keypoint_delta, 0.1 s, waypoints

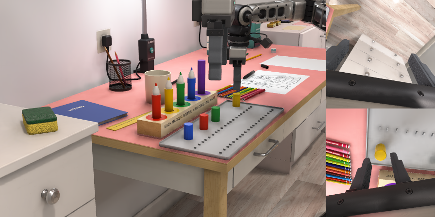R 219 389 1474, -1 100 0, -17 0 -98, 36. L 93 190 855, 0 100 0, -19 0 -98, 110. Base. Camera 1212, 0 30 95, 100 1 0

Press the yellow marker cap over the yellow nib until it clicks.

R498500500503500500502500500 L500500499 B500500500
